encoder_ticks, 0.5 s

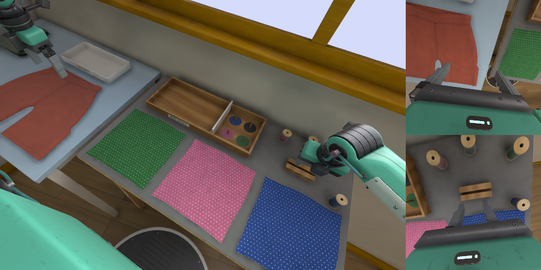R joints 97 54 -97 109 -98 79 -124, 598 -268 86, 23 1 -97, 1 -100 -1, 44. L joints -14 87 40 109 96 -116 19, 406 562 218, 0 0 -100, 0 -100 0, 110. Torso joints 520. Base. Camera 203 -83 609, 51 24 -83, 50 -86 6
3147,2664,946,3293,938,2949,633,44,1894,3032,2501,3291,3137,731,2264,110,520,0,0,2048

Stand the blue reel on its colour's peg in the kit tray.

3143,2848,940,3330,901,2894,499,44,1892,3030,2499,3292,3134,733,2263,110,523,0,0,2048
